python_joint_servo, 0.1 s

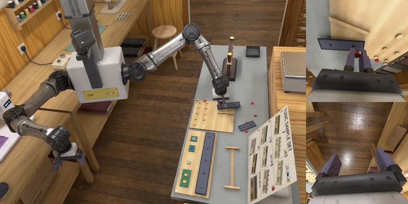R joints 98 21 -87 83 97 -97 62, 576 -71 237, 0 0 -100, 0 -100 0, 94. L joints 44 125 -90 106 99 -55 -27, 89 710 67, -16 8 -98, -12 -99 -6, 15. Torso joints 237. Base. Camera 1348 426 1243, -74 -8 -66, 1 99 -12
right.servo_j([1.716, 0.372, -1.523, 1.442, 1.692, -1.687, 1.081])
right.gripper.move(0.094)
left.servo_j([0.772, 2.176, -1.568, 1.842, 1.720, -0.952, -0.469])
left.gripper.move(0.015)
torso.move(0.237)
base.move(0.000, 0.000, 0.000)

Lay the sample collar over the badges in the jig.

right.servo_j([1.716, 0.372, -1.522, 1.441, 1.692, -1.688, 1.080])
left.servo_j([0.844, 2.242, -1.651, 1.939, 1.770, -0.846, -0.508])
left.gripper.move(0.011)
